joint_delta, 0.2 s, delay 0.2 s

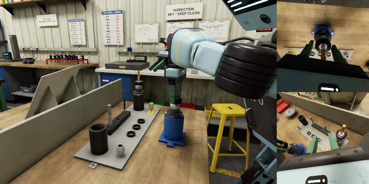R joints 92 73 -47 128 -106 64 31, 507 -279 262, 74 34 -58, 42 -91 0, 36. L joints 121 7 -83 89 -80 99 -128, 441 -35 182, -1 1 -100, 52 85 0, 60. Torso joints 446. Camera 598 583 393, -1 -96 -29, -100 2 0

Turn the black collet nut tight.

L520502476501520480992500
